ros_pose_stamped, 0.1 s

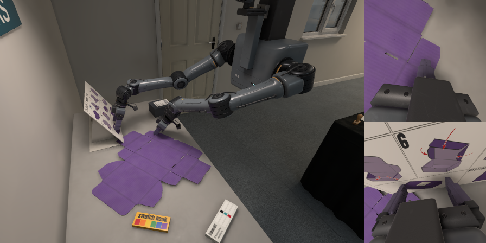R 743 -348 83, 36 -3 -93, -7 -100 0, 94. L 526 -237 20, 44 -36 -83, -65 -76 -1, 0. Base. Camera 825 726 760, -38 -75 -55, -90 44 2
right_pose: {position: {x: 0.7430, y: -0.3476, z: 0.0827}, orientation: {x: 0.982, y: -0.037, z: 0.184, w: 0.006}}
right_gripper: {position: 0.0936}
left_pose: {position: {x: 0.5260, y: -0.2374, z: 0.0204}, orientation: {x: 0.897, y: -0.330, z: 0.279, w: 0.096}}
left_gripper: {position: 0.0000}
base: {forward: 0.0000, left: 0.0000, turn_left: 0.000}

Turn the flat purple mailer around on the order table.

right_pose: {position: {x: 0.7511, y: -0.3478, z: 0.0848}, orientation: {x: 0.981, y: -0.041, z: 0.190, w: 0.007}}
right_gripper: {position: 0.0937}
left_pose: {position: {x: 0.5169, y: -0.2334, z: 0.0072}, orientation: {x: 0.900, y: -0.336, z: 0.262, w: 0.094}}
left_gripper: {position: 0.0050}
